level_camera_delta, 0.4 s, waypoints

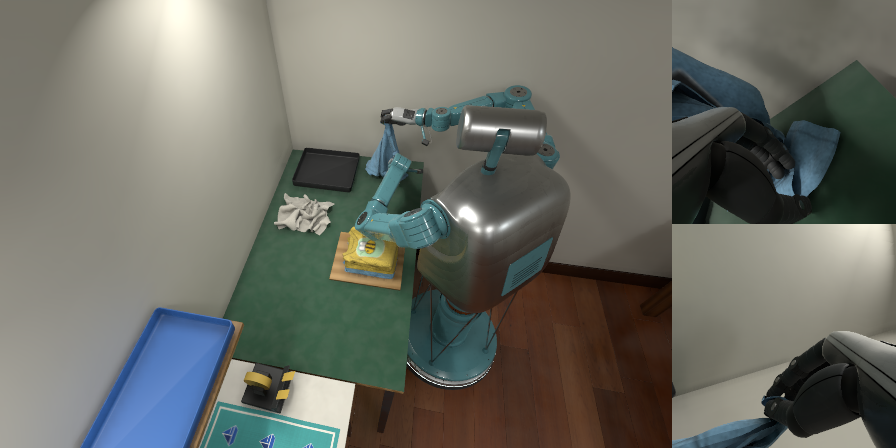R 150 902 1229, -53 60 60, -79 -60 -10, 0, tips 18 43 123, 23 56 126, 5 53 124. L 200 1170 1178, -1 100 7, 9 7 -99, 30, tips 15 -24 125, 21 -69 125, 4 -69 125. Base. Camera 1195, -4 78 62, 100 5 0

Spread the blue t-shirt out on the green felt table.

R500500500t502529484i497477489m500492496 L501502501500500500501t500499500i501500500m499501500 B500500500
